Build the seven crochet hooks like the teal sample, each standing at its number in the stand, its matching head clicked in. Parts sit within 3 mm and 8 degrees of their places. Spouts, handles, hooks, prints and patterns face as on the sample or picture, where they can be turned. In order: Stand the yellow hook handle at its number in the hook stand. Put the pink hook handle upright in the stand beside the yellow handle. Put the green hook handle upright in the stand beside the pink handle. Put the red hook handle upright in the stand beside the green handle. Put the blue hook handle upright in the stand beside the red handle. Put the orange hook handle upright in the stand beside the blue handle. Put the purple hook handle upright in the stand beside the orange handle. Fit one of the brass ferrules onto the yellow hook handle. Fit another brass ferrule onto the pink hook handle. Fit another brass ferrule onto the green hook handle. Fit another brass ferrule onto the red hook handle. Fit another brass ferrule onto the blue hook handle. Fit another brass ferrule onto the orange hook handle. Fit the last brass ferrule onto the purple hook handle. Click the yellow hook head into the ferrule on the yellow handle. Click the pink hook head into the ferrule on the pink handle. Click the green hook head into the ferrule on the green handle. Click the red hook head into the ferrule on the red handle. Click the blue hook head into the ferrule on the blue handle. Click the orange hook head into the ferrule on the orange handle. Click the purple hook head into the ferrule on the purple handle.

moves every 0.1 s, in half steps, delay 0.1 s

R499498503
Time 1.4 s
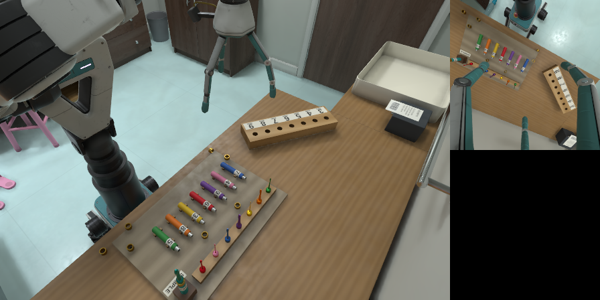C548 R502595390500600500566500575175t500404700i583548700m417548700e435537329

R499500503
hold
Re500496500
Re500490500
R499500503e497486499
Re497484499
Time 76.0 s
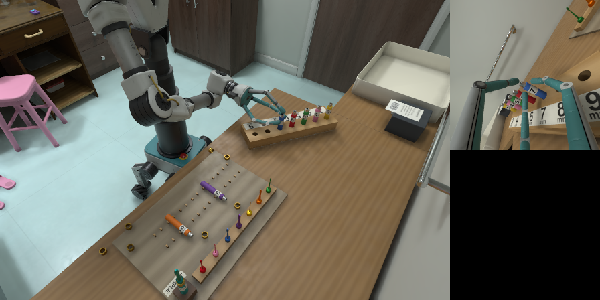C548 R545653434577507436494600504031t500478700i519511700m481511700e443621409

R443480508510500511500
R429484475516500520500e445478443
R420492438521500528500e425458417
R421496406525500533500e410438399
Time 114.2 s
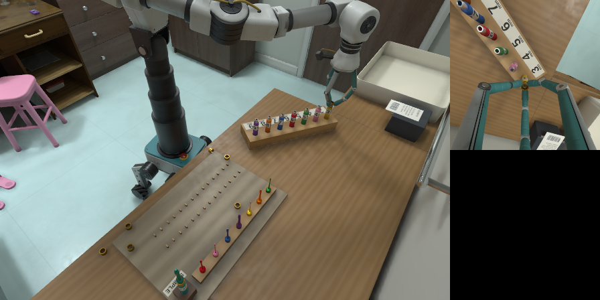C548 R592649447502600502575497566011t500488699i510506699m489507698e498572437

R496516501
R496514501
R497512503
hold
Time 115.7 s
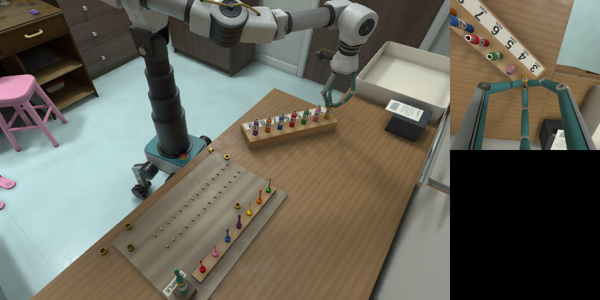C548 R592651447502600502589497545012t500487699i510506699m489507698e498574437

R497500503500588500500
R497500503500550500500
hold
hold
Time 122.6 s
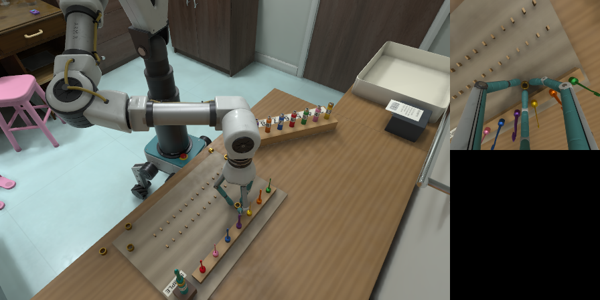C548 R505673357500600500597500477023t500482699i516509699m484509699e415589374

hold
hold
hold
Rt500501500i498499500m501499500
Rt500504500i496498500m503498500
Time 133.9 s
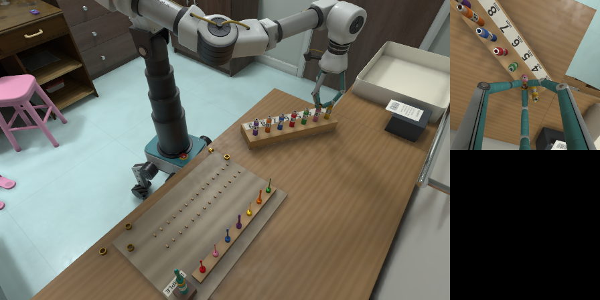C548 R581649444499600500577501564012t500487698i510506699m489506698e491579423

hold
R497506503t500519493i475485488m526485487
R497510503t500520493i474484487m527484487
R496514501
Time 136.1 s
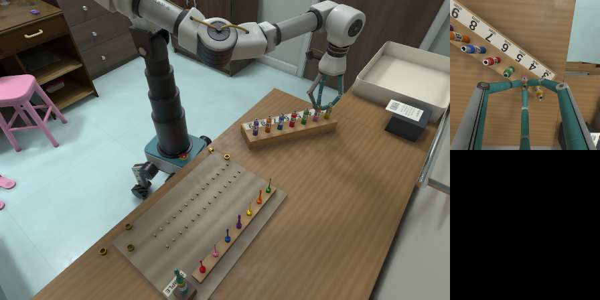C548 R580651444499600500595500530012t500487698i511505699m489506698e491582424

R499500503500544500500
Ri480490492m519489492
hold
hold
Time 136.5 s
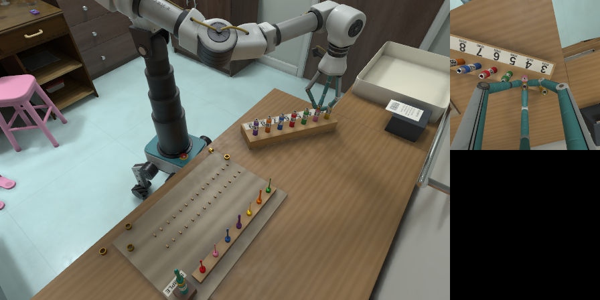C548 R581651443499600500600501503012t500487698i510505699m489506698e491582425

hold
Rt500507498i490495496m509494496
R499498503t500499500i499500500m500500501
Ri501500500m499500500
Rt500499500i501501500m499501500
Rt500499500i502501500m499501499
Rt500499500
hold
Rt500499500i502502500m499501500
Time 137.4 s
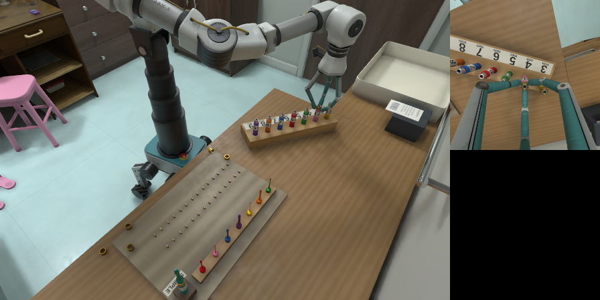C548 R581651444499600500600501503018t500484699i513507699m487507698e491583425

Ri502502500m498501501
Rt500498501m498501501
Ri501501500
hold
Rm499501500
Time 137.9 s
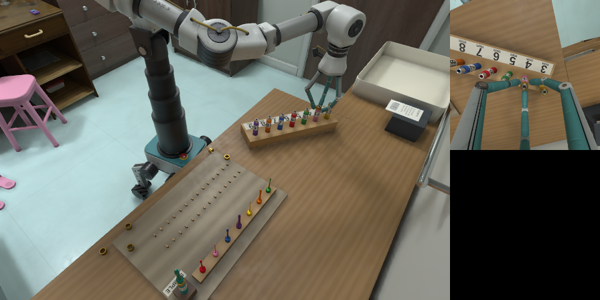C548 R581651444499600500600501503024t500481700i516509699m484509699e491583425

hold
R499496503
R499486503
R496474501
R485460493
R465454481498498501500
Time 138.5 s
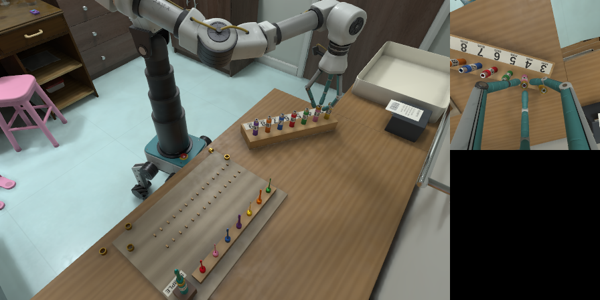C548 R581649443499600500600501503024t500481700i516509699m484509699e491582425

R436464460500496500500
R410480441500494500500
R392498427500494500500e413534396
R386504423501494502500e405530399
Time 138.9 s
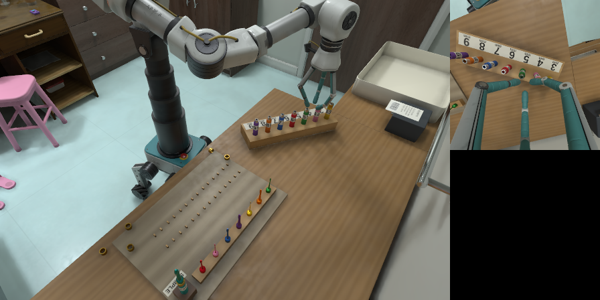C548 R570644436500600500600500506024t500481700i516509699m484509699e484584414

R384510423501494502500e400512396
R384512423501494502500e396498398
R384512423501492502500e393494405
R384512423e389498417
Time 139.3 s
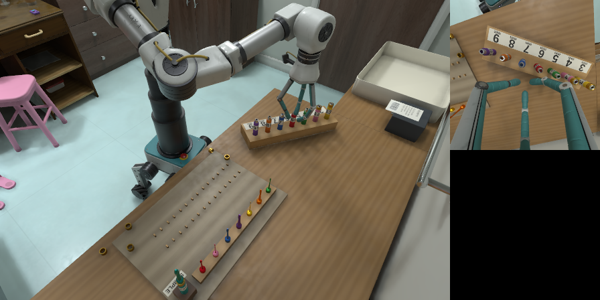C548 R552645422500600500600500509024t500481700i516509699m484509699e467588396

R385512425501492502500e386500429
R387512424
R385512425500494500500
R384512423500494500500
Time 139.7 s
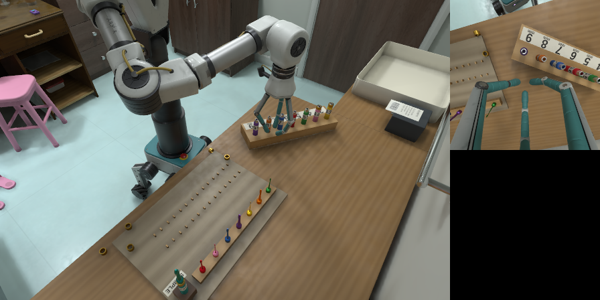C548 R533648409500600500599500513024t500481700i516509699m484509699e448587383

R384512423498492501500
R386512423499492503500
R386512423
R386510423501494502500
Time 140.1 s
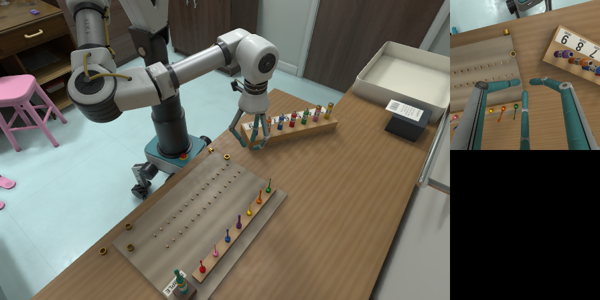C548 R514650396500600500599500517024t500481700i516509699m484509699e428585374

R384510423500494500500
R384512423500494500500
R386512423500494500500
R386512423500494500500
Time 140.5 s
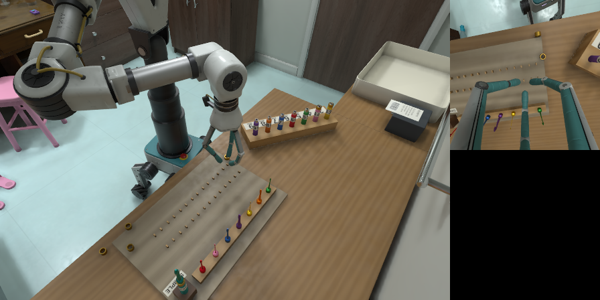C548 R497652384500600500598500520024t500481700i516509699m484509699e407579370

R386510423500492500500
R384510423
R387510424500494500500
R386512423500494500500
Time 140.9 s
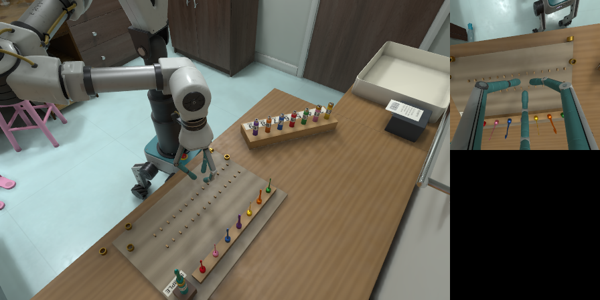C548 R476655369500600500597500524024t500481700i516509699m484509699e388568369

R386510423498492501500
R386510423
R384510423498494501500
R384512423500494500500
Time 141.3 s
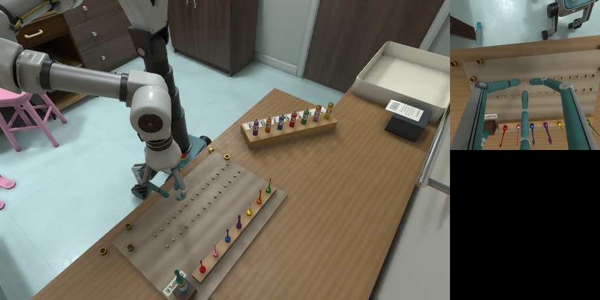C548 R458658355500600500596500528024t500481700i516509699m484509699e374555371

R384512421500492500500
R386510423
R386510423500494500500
R386512423498494501500
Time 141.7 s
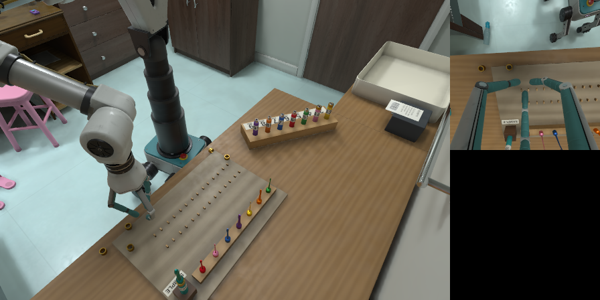C548 R439660342500600500595500531024t500481700i516509699m484509699e366543375

R389514426498494501500
R393520431498494501500
R410526441500494500500
R430532455
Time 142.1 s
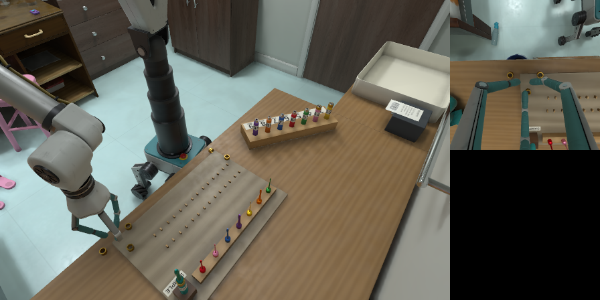C548 R421663329500600500594500535024t500481700i516509699m484509699e363537377

R456532474
R476528487498498501500
hold
hold
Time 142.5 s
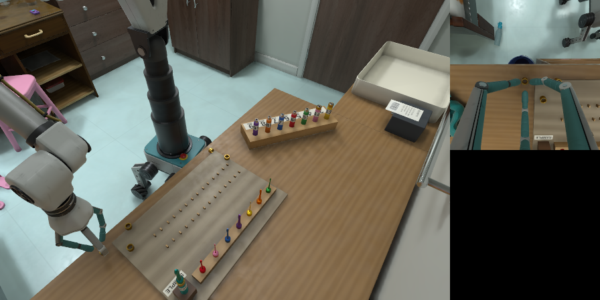C548 R414668324501600501593499536024t500481700i516509699m484509699e363538377

R499500503
hold
hold
hold
hold
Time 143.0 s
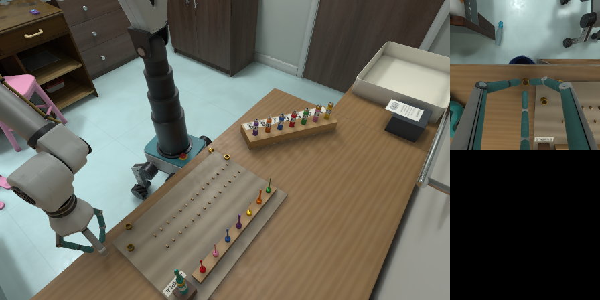C548 R414669324500600500593500537024t500481700i516509699m484509699e363538377

hold
R501496504
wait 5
R501504504
R501514504
R501524504
R501530502
